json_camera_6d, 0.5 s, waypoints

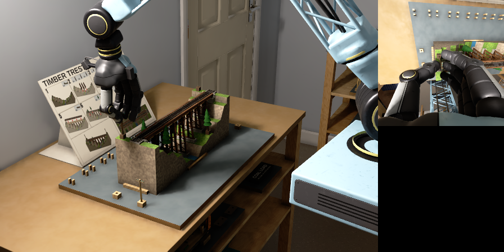R -188 -34 1495, 9 85 53, 53 -49 70, 4, tips 0 -13 176, 30 9 177, 0 13 179, -30 9 177. Base. Camera 834, -1 -91 -42
{"arm": {"position": [-0.188, -0.034, 1.495], "rotation": [-0.846, -0.219, 0.487, 0.527, -0.488, 0.696], "gripper": 0.004, "thumb": [0.000, -0.013, 0.176], "index": [0.030, 0.009, 0.177], "middle": [0.000, 0.013, 0.179], "ring": [-0.030, 0.009, 0.177]}, "base": [0.000, 0.000, 0.000]}

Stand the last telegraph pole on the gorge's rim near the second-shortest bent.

{"arm": {"position": [-0.188, -0.034, 1.495], "rotation": [-0.846, -0.219, 0.487, 0.527, -0.488, 0.696], "gripper": 0.013, "thumb": [0.000, -0.019, 0.176], "index": [0.030, 0.016, 0.178], "middle": [0.000, 0.018, 0.179], "ring": [-0.030, 0.017, 0.178]}, "base": [0.000, 0.000, 0.000]}
